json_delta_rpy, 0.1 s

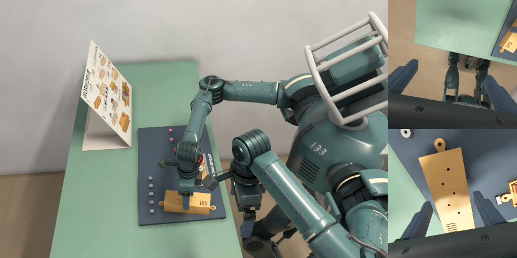R 454 -53 64, 0 -1 -100, -20 -98 1, 69. L 359 208 327, 0 0 -100, 0 -100 0, 110. Base. Camera 544 720 1047, -10 -74 -66, -99 11 2

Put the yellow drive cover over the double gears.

{"right": {"position": {"x": 0.1, "y": -0.1, "z": -5.3}, "grip": 0.62}}
